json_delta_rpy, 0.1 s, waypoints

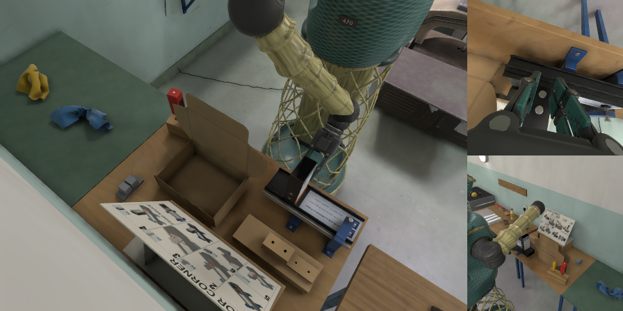R 546 90 106, 70 -9 -71, 12 99 0, 28. Base. Camera 1102 125 988, -46 -27 -84, -51 86 0

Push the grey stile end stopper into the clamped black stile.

{"arm": {"position": {"x": -22.2, "y": -5.2, "z": 54.3}, "rotation": {"roll": 2.7, "pitch": 4.8, "yaw": -3.5}, "grip": 0.59}, "base": {"forward": 0.1, "left": 0.0, "turn_left": 0.0}}
